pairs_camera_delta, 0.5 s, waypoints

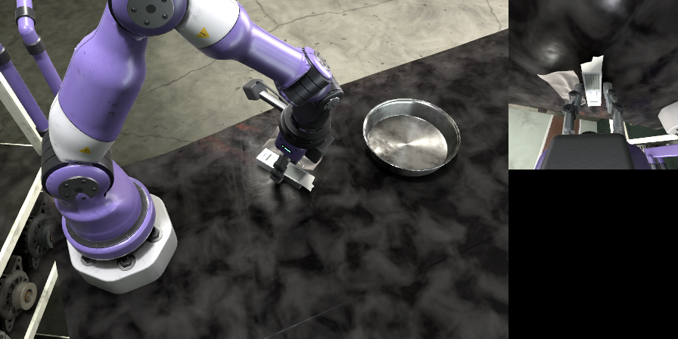R 50 -5 750, -15 45 88, -62 65 -43, 33. Camera 1545, -6 -59 -81

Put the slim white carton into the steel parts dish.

position x=+0 y=-8 z=-11 rotation rx=+0.0 ry=+0.2 rz=+0.2 grip=-17
